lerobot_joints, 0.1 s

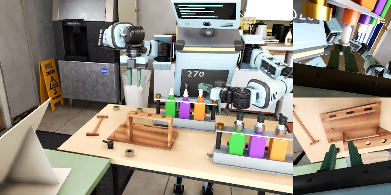R joints 148 58 -104 98 107 -99 49, 499 -349 251, 0 0 -100, 17 99 0, 27. L joints 108 23 -91 83 -8 76 84, 400 -42 216, -74 -68 0, 68 -74 0, 13. Torso joints 383. Base. Camera 1571 -187 576, -94 -9 -34, -10 99 0
{"right_j1.pos": 147.9, "right_j2.pos": 57.9, "right_j3.pos": -104.4, "right_j4.pos": 98.0, "right_j5.pos": 106.6, "right_j6.pos": -98.5, "right_j7.pos": 49.0, "right_grip.pos": 24, "left_j1.pos": 107.7, "left_j2.pos": 22.6, "left_j3.pos": -90.9, "left_j4.pos": 83.4, "left_j5.pos": -7.9, "left_j6.pos": 76.0, "left_j7.pos": 83.8, "left_grip.pos": 12, "t1.pos": 383.5, "forward.pos": 0.0, "left.pos": 0.0, "turn_left.pos": 0.0}

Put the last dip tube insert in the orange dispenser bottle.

{"right_j1.pos": 147.9, "right_j2.pos": 57.9, "right_j3.pos": -104.4, "right_j4.pos": 98.0, "right_j5.pos": 106.6, "right_j6.pos": -98.5, "right_j7.pos": 49.0, "right_grip.pos": 24, "left_j1.pos": 106.9, "left_j2.pos": 22.4, "left_j3.pos": -91.2, "left_j4.pos": 82.9, "left_j5.pos": -8.5, "left_j6.pos": 76.2, "left_j7.pos": 83.0, "left_grip.pos": 0, "t1.pos": 383.5, "forward.pos": -0.1, "left.pos": -0.1, "turn_left.pos": 0.0}
